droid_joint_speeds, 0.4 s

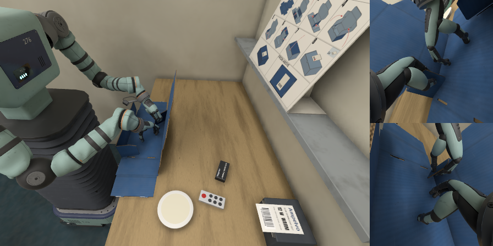R joints 32 18 -40 95 49 -76 27, 457 -9 814, 1 1 -100, 71 70 1, 57, tips 12 4 104, 18 75 105, 4 73 105. L joints 19 16 -25 104 38 -69 10, 483 76 840, 27 -2 -96, -73 65 -21, 0, tips 11 -38 102, 14 -47 105, 4 -48 105. Torso joints 287. Base. Camera 618 -539 1405, 1 73 -68, 100 2 3

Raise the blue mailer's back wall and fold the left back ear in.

[0.00, 0.00, 0.00, 0.00, 0.00, 0.00, 0.00, 0.30, 0.000, 0.000, 0.000, 0.000, 0.000, 0.000, 0.000, 0.000, 0.000, -0.01, 0.00, -0.01, -0.01, -0.01, 0.03, -0.01, 1.00, 0.002, 0.002, 0.002, 0.000, 0.002, -0.003, 0.000, 0.000, 0.000, 0.000, 0.000, 0.000, 0.000]
